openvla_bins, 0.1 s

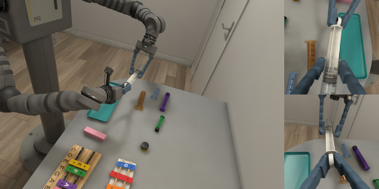R -73 -35 887, 42 -20 89, 91 8 -41, 8. L -30 -105 964, -37 91 20, -90 -41 17, 31. Camera 688, 17 -75 -64

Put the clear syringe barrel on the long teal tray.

128 128 128 128 128 128 1 128 128 128 128 128 128 55
